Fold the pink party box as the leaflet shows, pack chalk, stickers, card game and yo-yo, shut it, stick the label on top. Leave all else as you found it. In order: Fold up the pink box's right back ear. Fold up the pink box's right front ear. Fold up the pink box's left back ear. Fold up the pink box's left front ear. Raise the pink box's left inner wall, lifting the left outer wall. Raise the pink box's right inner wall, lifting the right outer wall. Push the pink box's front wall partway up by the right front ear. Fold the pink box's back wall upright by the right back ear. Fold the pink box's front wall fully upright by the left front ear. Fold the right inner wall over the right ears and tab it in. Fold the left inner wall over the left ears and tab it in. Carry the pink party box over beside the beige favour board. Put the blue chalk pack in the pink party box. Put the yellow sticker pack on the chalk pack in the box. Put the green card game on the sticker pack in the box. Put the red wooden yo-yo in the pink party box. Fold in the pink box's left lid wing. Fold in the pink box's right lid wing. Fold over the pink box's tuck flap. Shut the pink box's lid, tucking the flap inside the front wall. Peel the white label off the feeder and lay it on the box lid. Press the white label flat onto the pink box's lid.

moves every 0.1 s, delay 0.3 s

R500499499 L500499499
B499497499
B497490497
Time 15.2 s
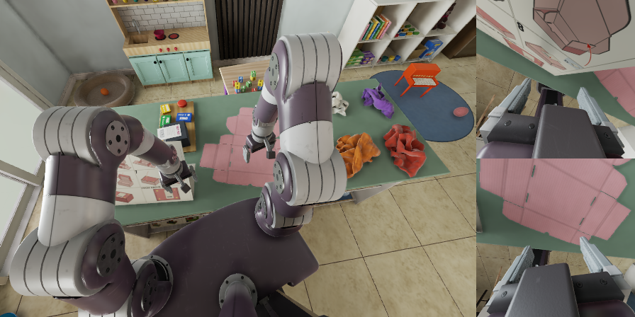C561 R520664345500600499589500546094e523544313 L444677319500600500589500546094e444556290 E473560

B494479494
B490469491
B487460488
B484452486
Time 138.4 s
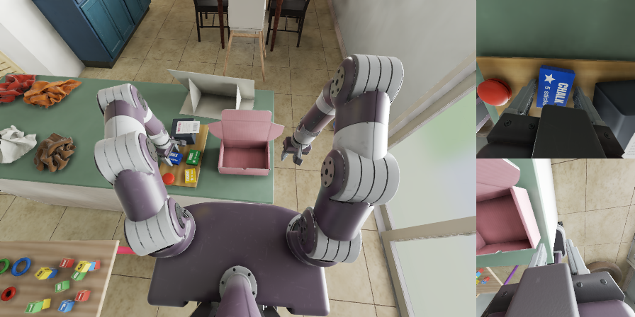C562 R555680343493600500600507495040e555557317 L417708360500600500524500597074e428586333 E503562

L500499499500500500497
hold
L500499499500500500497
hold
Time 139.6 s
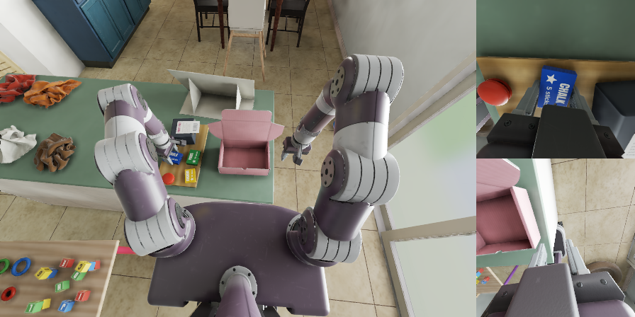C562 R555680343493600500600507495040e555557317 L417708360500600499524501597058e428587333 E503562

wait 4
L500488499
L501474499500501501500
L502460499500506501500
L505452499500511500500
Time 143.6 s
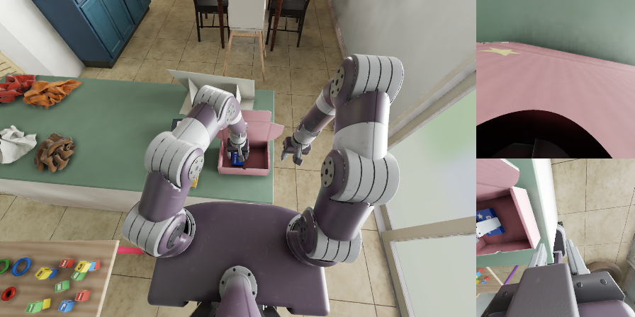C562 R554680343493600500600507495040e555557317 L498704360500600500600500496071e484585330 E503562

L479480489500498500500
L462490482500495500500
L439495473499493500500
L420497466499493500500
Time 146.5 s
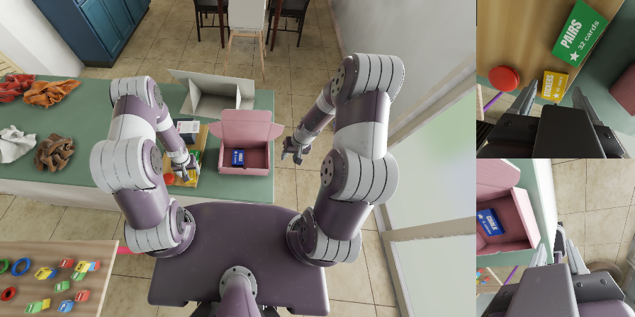C562 R555679343493600500600507495040e555557317 L442703336500600500599500516071e444575326 E503562

Le500502502
hold
hold
hold
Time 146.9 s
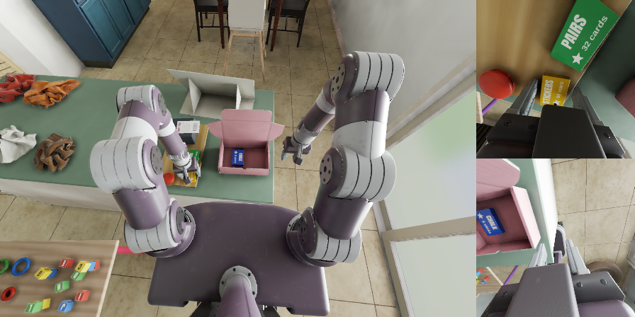C562 R555679344493600500600507495040e555557318 L442708336500600500599500515071e444581326 E503562

L500499499500500500497
L500499499500500500496
hold
L500499499500500500497
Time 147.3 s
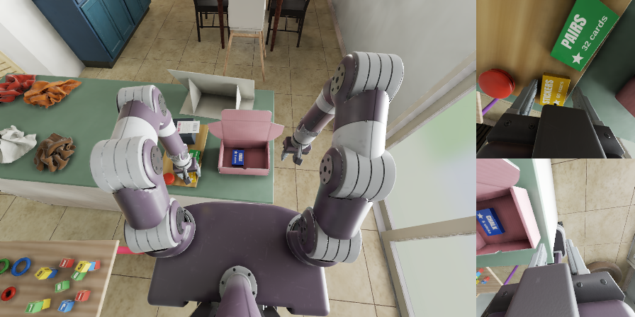C562 R555679344493600500600507495040e555557318 L442708336500600500599500515070e444581326 E503562

hold
L500499499500500500497
hold
L501500499500500500497
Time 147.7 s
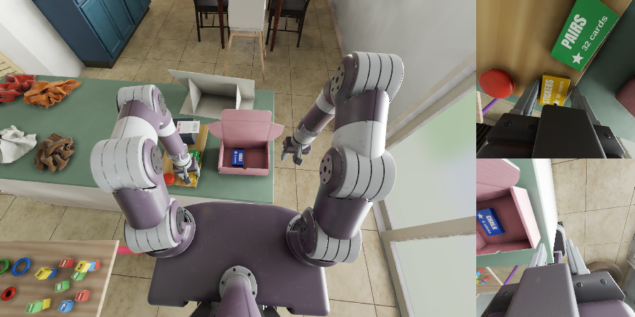C562 R555679344493600500600507495040e555557318 L442708336500600500599500515064e444581326 E503562

hold
L500499499500500500497
hold
L500499499500500500497
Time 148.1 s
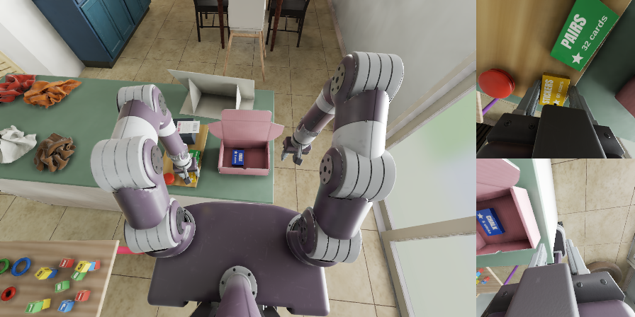C562 R555679344493600500600507495040e555557318 L443708336500600500599500515058e444581327 E503562

hold
L500500499501500500497
hold
L500499500500500500497
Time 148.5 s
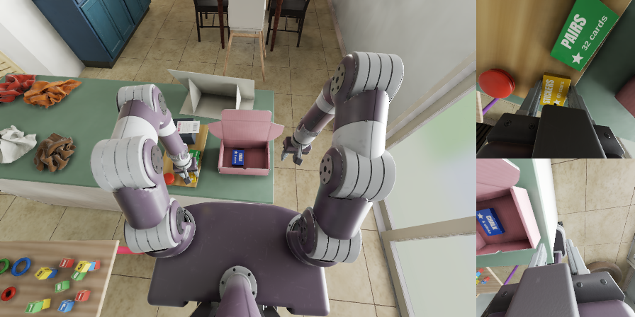C562 R555679344493600500600507495040e555557318 L443708336500600500599500515052e444581327 E503562

hold
hold
hold
hold
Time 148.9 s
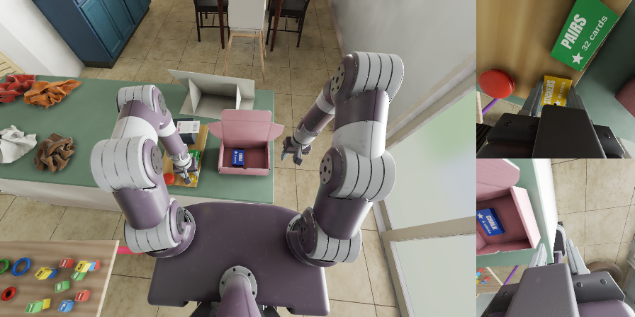C562 R555679344493600500600507495040e555557318 L443708336500600500599500515048e444581327 E503562

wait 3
L500488499
L500474499
L501461499
L503454500500501500500
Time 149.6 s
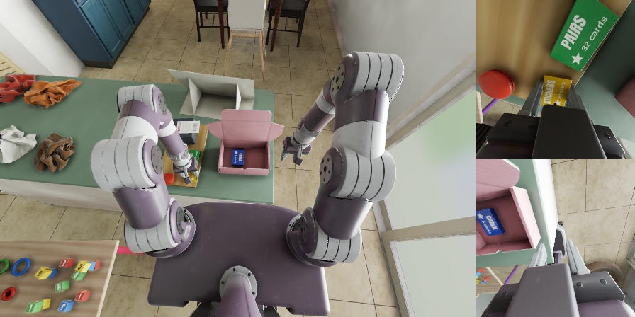C562 R555679344493600500600507495040e555557318 L443707336500600500599500515048e444581327 E503562

L504461500500502500500
L505472500
L506477500499501499500
L517483507499503499500
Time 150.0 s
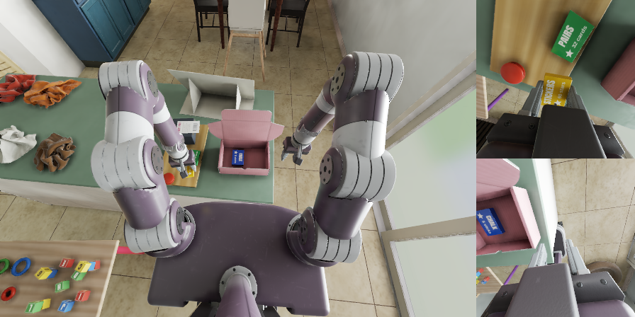C562 R555679344493600500600507495040e555557318 L443690337500600501599500514048e445566326 E503562

L533490516500505500500
L552494527500506500500
L569496535500507500500
L577497536500508499500
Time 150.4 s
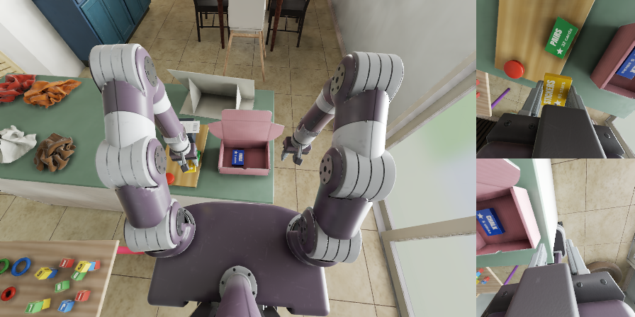C562 R555679344493600500600507495040e555557318 L449682339500600500599500510048e449556324 E503562

L577498532500508499500
L568506523500506499500
L556518515
L537537509
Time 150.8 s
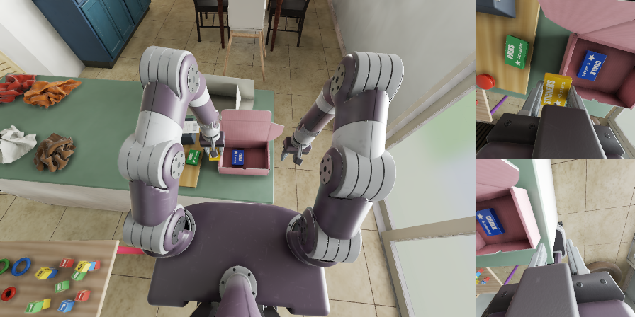C562 R554680344493600500600507495040e555557318 L477681354499600500600501499048e467559325 E503562

L517553505
L505548502
L500529500
L499514499
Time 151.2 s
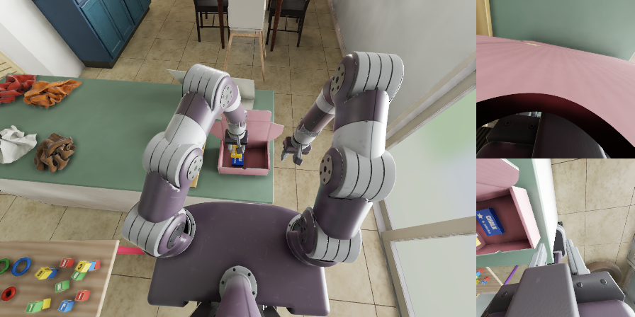C562 R554679344493600500600507495040e554557318 L497692360499600499600501496048e483571329 E503562

L499507499
L499503499
hold
hold
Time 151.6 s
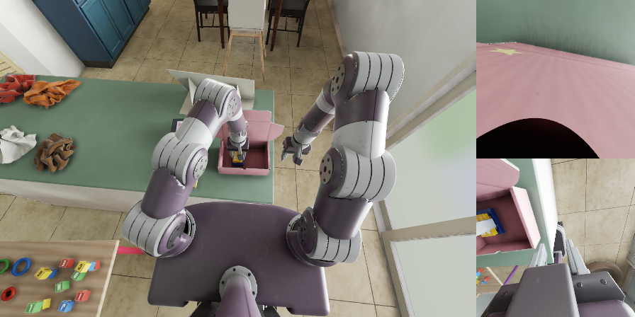C562 R554679343493600500600507495040e555557318 L498704361500600500600500496048e486583333 E503562

L499499499500500500516
L499489499
L499475499
L498462497
L496453495
